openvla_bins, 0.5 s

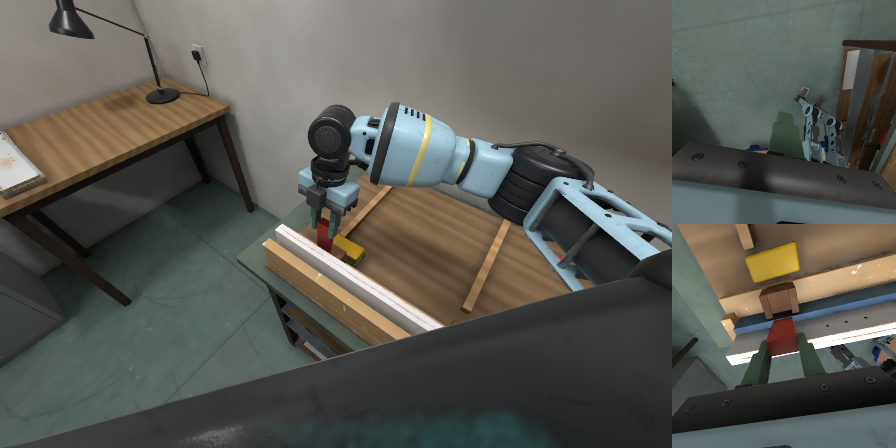R -25 7 573, -10 75 65, 80 45 -40, 34. L -530 184 285, 6 73 68, 85 -40 35, 0. Base. Head -14 49. Camera 1427, 0 -66 -75

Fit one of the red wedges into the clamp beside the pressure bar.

128 132 131 136 133 123 72 128 128 128 128 128 128 0 128 128 128 128 128
